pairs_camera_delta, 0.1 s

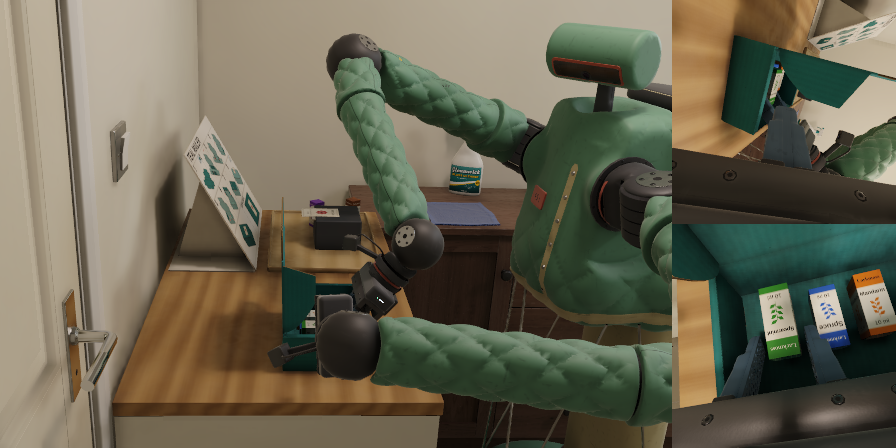R -2 182 1270, -67 71 21, -6 -34 94, 42. L -20 159 1116, -19 4 98, -3 -100 3, 0. Camera 647, 4 -94 -33

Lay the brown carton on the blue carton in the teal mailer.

R: position x=+3 y=-3 z=-1 | L: position x=+0 y=+0 z=+0
